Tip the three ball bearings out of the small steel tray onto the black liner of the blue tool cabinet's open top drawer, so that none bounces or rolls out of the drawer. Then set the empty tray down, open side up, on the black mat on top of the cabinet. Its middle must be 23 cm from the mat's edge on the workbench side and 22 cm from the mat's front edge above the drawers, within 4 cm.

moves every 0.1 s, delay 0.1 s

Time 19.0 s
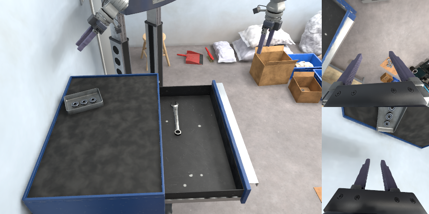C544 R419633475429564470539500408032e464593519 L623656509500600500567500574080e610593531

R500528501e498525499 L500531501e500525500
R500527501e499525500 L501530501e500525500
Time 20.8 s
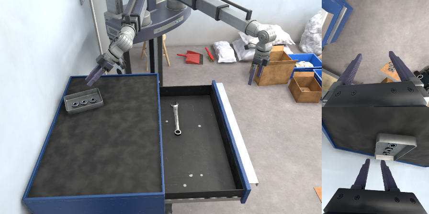C544 R418677475429563470539500408032e465638519 L623700509500600500567500574080e610638530

R501504500
hold
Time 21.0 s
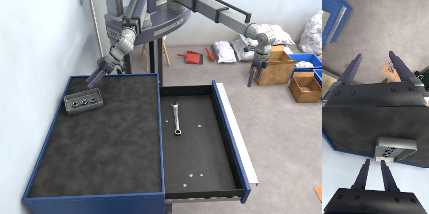C544 R418679475428563470539500408032e465639519 L623702509500600500567500574080e610639531

R500498501
hold
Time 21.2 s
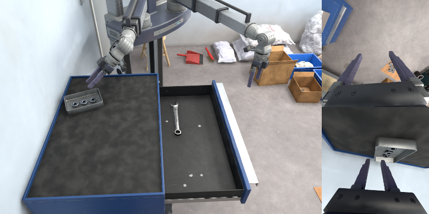C544 R418679475429563470539500408032e465639519 L623702509500600500567500574080e610639530

hold
hold
R499502500501500499500
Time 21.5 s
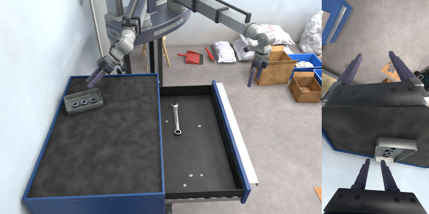C544 R418679475428563470539500408032e465639519 L623702509500600500567500574080e610639530

R498505500501500497500
R496510499502500494500
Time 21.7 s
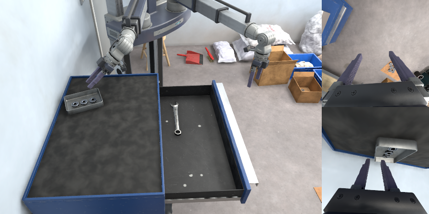C544 R418679475430564470539500408032e464639519 L623702509500600500567500574080e610639530

R494513499503500492500
R493515499504500491500
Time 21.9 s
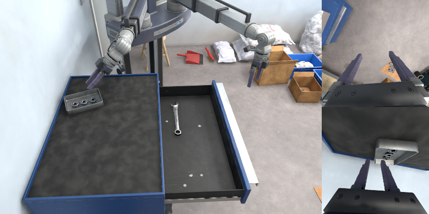C544 R417682474433569471539500408032e461639517 L623702509500600500567500574080e610639530

R493515498504500490500
R493515498504500490500
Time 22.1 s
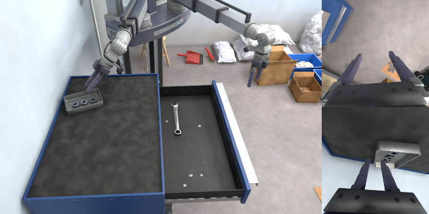C544 R415685474438573474539500408032e458639516 L623702509500600500567500574080e610639531

R493514498504500490487
R495511499503500492500
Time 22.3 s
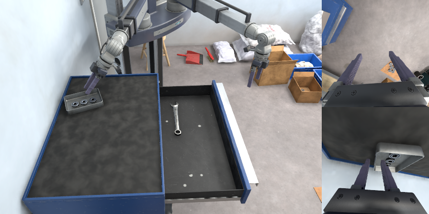C544 R414688473443578476539500408032e454639514 L623702509500600500567500574080e610639531

R497507499502500495500
hold
